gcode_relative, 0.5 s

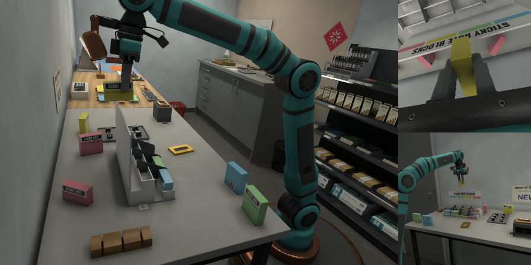R 792 -27 293, 11 0 -99, -1 100 0, 23. Base. Camera 832 675 453, -34 -86 -38, -94 32 11

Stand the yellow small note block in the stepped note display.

G91 G1 X-43.2 Y-22.4 Z-13.0 A0.0 B0.6 C20.7 S18.4
